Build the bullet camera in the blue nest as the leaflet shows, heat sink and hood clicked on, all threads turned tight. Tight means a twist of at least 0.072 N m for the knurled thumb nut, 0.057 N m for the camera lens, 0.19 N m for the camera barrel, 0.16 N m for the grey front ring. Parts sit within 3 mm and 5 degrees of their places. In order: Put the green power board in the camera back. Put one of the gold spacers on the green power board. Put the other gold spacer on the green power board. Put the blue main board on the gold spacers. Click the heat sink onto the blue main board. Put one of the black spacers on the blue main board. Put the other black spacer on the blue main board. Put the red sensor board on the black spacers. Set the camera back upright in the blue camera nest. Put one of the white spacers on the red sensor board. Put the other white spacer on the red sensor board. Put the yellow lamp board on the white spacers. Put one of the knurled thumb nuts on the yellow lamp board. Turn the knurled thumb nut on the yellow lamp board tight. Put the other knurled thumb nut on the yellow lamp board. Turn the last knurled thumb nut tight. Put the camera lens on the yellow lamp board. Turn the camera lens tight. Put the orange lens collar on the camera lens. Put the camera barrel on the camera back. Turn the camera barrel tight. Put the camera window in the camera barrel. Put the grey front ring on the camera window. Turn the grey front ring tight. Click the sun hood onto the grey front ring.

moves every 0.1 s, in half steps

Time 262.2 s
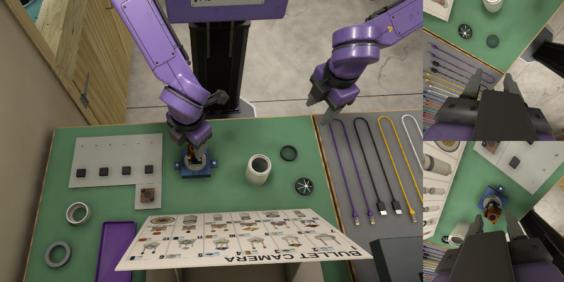C562 R485670333500600501428499569050e447561385 L563658350500600500460500592050e629602402

R418478510500514500500e447476529
R387490514500518500500e434478532
R363502517500520500500e424482536
R351506520500522500500e420486538
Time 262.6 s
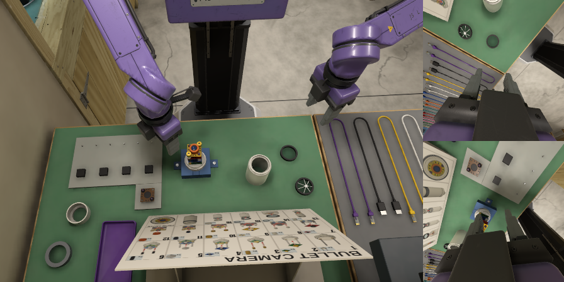C562 R469667335500600500434500575050e437558390 L563658350500600500460500592050e629602402

R347508522500524500500e420492540
R345508522500524500500e422496540
R345510522500524502500e424500540
R343510520500524502500
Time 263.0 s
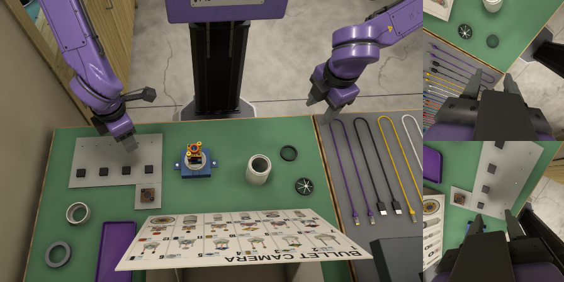C562 R441669339501600500446501584050e424557397 L563658350500600500460500592050e629602402

R347510520500522502500
R353510520500522502500
R371508519500518502500e446512533
R397506513500516502500
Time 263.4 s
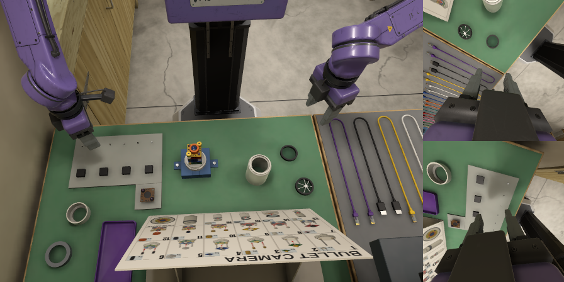C562 R419670342501600500456500590050e413558403 L563658350500600500460500592050e629602402

R428502510
hold
R484500501
hold
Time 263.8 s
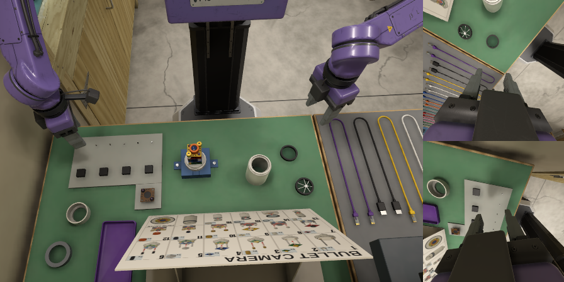C562 R412671343500600500459500591050e409560405 L563658350500600500460500592050e629602402

hold
R500500500
B501500500
B510500500
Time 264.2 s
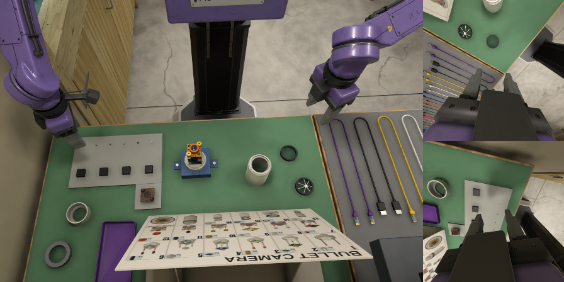C562 R412671342500600500459500591050e409560405 L563658350500600500460500592050e629602401

B525500500
L502502494502500500500 B540500500
B547500500
B544500500
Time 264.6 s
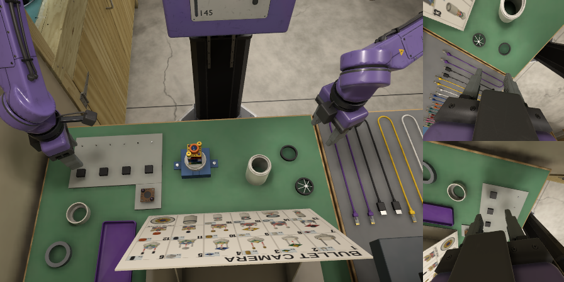C562 R413671326500600500459500591050e410559391 L564658333500600500460500592050e630602388

B531500500
hold
hold
hold
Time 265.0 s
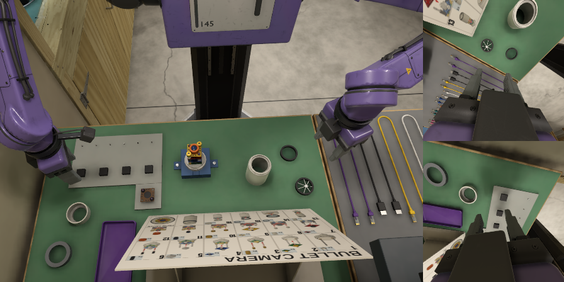C562 R413671321500600500459500591050e411559383 L564658328500600500460500592050e630602379

hold
hold
hold
hold
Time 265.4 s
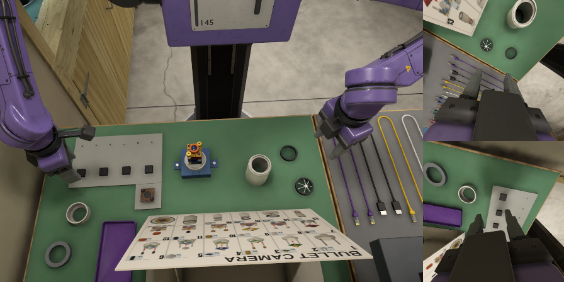C562 R413671320500600500459500591050e411560383 L564658327500600501460499592050e630602380

hold
hold
hold
hold
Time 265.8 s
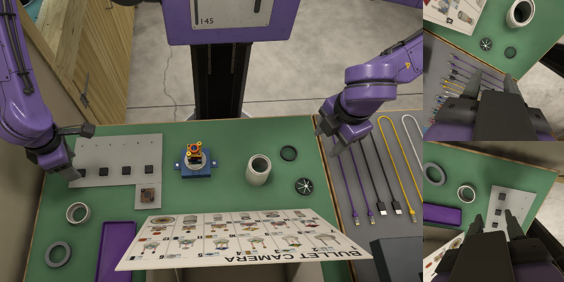C562 R413671321500600500459500591050e411560383 L564658328500600500460500592050e630602380

hold
hold
L472512499500492500523
L442526497500480500500
